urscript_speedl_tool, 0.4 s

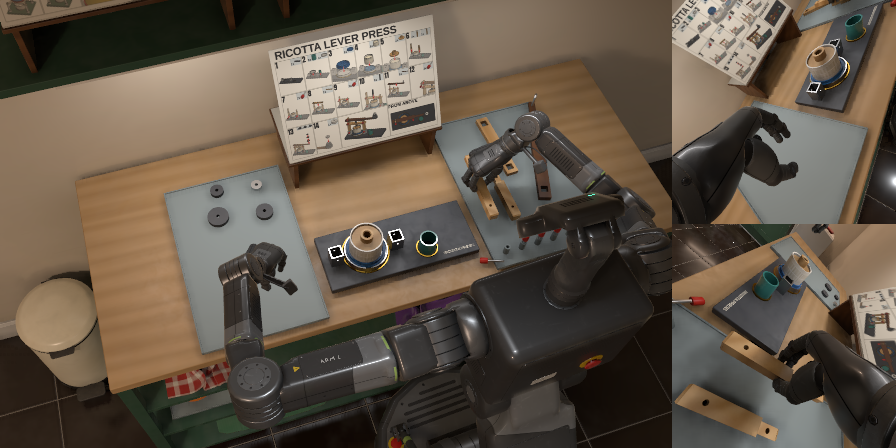R 397 1635 1106, -1 100 4, -95 1 -31, 18, tips 15 32 124, 24 65 125, 6 65 125, -10 40 59, -21 39 54. L -131 1556 791, 0 100 0, -34 0 -94, 39, tips 15 -20 124, 24 -73 125, 6 -74 126, -10 -40 66, -22 -39 59. Base. Camera 1708, 1 86 51, 100 -1 0

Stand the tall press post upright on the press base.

speedl(in_tool([0.021, 0.150, -0.156, 0.01, -0.54, 0.01]), a=5) # right
rq_move(247) # right
set_thumb([0.000, 0.000, 0.000]) # right
set_index([0.000, 0.000, 0.000]) # right
set_middle([0.000, 0.000, 0.000]) # right
set_ring([-0.002, 0.004, -0.005]) # right
set_little([-0.001, 0.002, -0.003]) # right
speedl(in_tool([0.000, 0.000, 0.000, 0.00, 0.00, 0.00]), a=5) # left
rq_move(152) # left
set_thumb([0.000, 0.000, 0.000]) # left
set_index([0.000, 0.000, 0.000]) # left
set_middle([0.000, 0.000, 0.000]) # left
set_ring([0.000, 0.000, 0.000]) # left
set_little([0.000, 0.000, 0.000]) # left
set_base([0.000, 0.000, 0.000])
